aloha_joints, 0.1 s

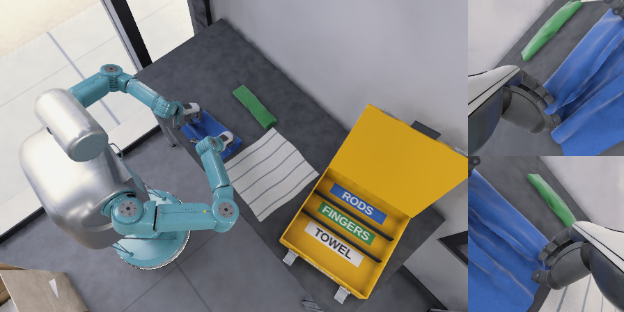R joints 77 38 -88 108 36 -67 68, 532 -121 35, 0 0 -100, 98 19 0, 20, tips 15 29 124, 21 64 125, 4 65 125. L joints 69 30 -81 110 27 -82 77, 510 83 29, 0 0 -100, -100 4 0, 20, tips 15 -29 124, 21 -64 125, 4 -64 125. Torso joints 265. Base. Camera 230 -642 1339, 21 33 -92, 77 -63 -4
[1.200, 0.528, -1.413, 1.913, 0.476, -1.438, 1.336, 0.21, 0.015, -0.029, 0.124, 0.021, -0.064, 0.125, 0.004, -0.064, 0.125, 1.346, 0.672, -1.535, 1.886, 0.623, -1.177, 1.186, 0.21, 0.015, 0.029, 0.124, 0.021, 0.064, 0.125, 0.004, 0.065, 0.125, 0.265, 0.000, 0.000, 0.000]

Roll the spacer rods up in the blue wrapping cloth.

[1.211, 0.533, -1.401, 1.936, 0.492, -1.462, 1.334, 0.35, 0.015, -0.022, 0.124, 0.021, -0.071, 0.125, 0.004, -0.071, 0.125, 1.354, 0.684, -1.524, 1.910, 0.640, -1.188, 1.187, 0.35, 0.015, 0.022, 0.124, 0.021, 0.071, 0.125, 0.004, 0.072, 0.125, 0.265, 0.000, 0.000, 0.000]
